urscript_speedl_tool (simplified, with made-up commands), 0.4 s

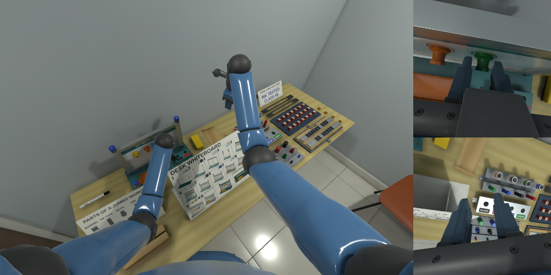R 106 523 612, 0 96 29, 48 -26 84, 33. L -251 749 544, -36 78 51, 82 1 57, 29. Base. Head 0 52. Camera 918, 0 78 62, 100 0 0

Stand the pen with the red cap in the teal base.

right: speedl(in_tool([0.000, 0.000, 0.000, 0.00, 0.00, 0.00]), a=5)
right: rq_move(167)
left: speedl(in_tool([-0.065, -0.006, -0.063, 0.03, -0.02, -0.05]), a=5)
left: rq_move(175)
set_base([0.000, 0.000, 0.000])
set_head([0.00, 0.00])
